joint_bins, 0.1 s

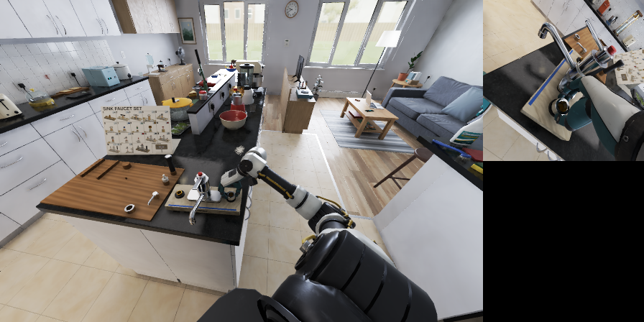R joints 8 48 110 71 -80 -32, 433 -339 57, -1 -1 -100, 65 76 -1, 29, tips 14 24 124, 25 68 125, 7 68 125, -10 40 59, -21 39 54. Torso joints 419. Base. Head -42 38. Camera 57 -63 624, 58 -52 -63, -67 -74 0

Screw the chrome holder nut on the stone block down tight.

121 120 138 95 128 170 38 128 128 128 128 128 128 128 128 128 128 128 128 128 128 128 128 128 128 128 128 128
